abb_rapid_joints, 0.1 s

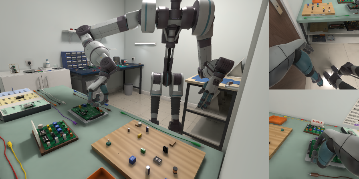R joints 5 77 -38 124 9 -57 120, 477 -426 59, 24 24 -94, 71 -71 0, 0, tips 24 44 133, 28 73 135, 9 54 87. L joints -22 19 5 138 37 -91 10, 256 187 51, -40 -26 -88, -91 25 34, 119, tips 21 14 152, 30 -130 154, 6 -130 154. Torso joints 570. Base. Camera 1132 -182 376, -95 -8 -31, -9 100 2
T_ROB_R: MoveAbsJ [5.0,77.3,-38.0,123.7,8.9,-57.2,119.8], vmax, fine, tool0;
T_ROB_R: g_MoveTo 0.0;
T_ROB_R: Set_thumb [24.3,44.0,132.5];
T_ROB_R: Set_index [27.5,72.8,134.7];
T_ROB_R: Set_middle [9.0,53.9,87.4];
T_ROB_L: MoveAbsJ [-21.6,18.7,4.6,138.4,37.5,-91.2,9.7], vmax, fine, tool0;
T_ROB_L: g_MoveTo 119.0;
T_ROB_L: Set_thumb [21.4,13.6,151.9];
T_ROB_L: Set_index [29.9,-129.6,153.6];
T_ROB_L: Set_middle [5.8,-130.1,154.5];
Set_torso [569.6];
Set_base [0.0,0.0,0.0];

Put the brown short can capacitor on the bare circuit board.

T_ROB_R: MoveAbsJ [10.4,70.0,-38.6,122.6,10.5,-62.1,112.3], vmax, fine, tool0;
T_ROB_R: g_MoveTo 4.9;
T_ROB_R: Set_thumb [24.3,40.0,133.5];
T_ROB_R: Set_index [27.5,76.2,135.5];
T_ROB_R: Set_middle [8.0,54.7,93.2];
T_ROB_L: Set_thumb [21.3,13.5,151.9];
T_ROB_L: Set_middle [5.7,-130.1,154.5];
